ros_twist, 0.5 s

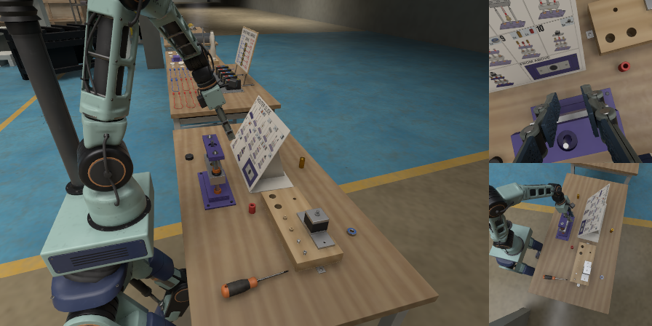R 379 299 264, 35 -1 -94, 0 -100 1, 33. Base. Camera 194 -592 699, 22 82 -53, 96 -26 0

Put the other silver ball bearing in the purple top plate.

twist: {linear: {x: 0.161, y: -0.162, z: -0.038}, angular: {x: 0.01, y: 0.17, z: -0.01}}
gripper: {position: 0.045}
cmd_vel: {linear: {x: 0.000, y: 0.000}, angular: {z: 0.000}}
